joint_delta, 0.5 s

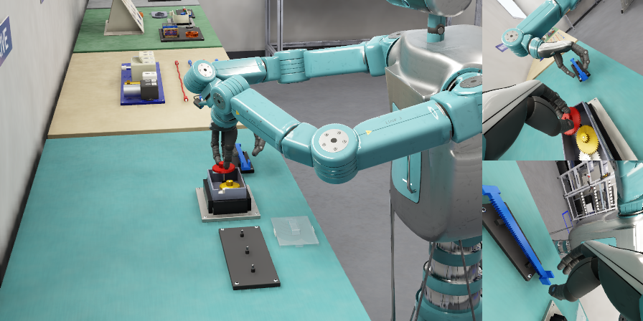R joints 85 36 -72 66 117 -113 -152, 490 -211 67, 0 47 -88, -100 0 0, 34, tips 15 22 125, 21 71 126, 4 72 125. L joints 81 6 -58 70 78 -73 -26, 558 -63 98, 0 -4 -100, -19 98 -4, 12, tips 14 -32 125, 22 -58 125, 4 -60 126. Torso joints 258. Base. Camera 740 1701 738, -12 -93 -34, -99 13 -1

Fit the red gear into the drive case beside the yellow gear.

R500500500500500500500499t500500500i500500500m500500500 L498492488488496496462488t500493499i500503499m500503498 B500500500
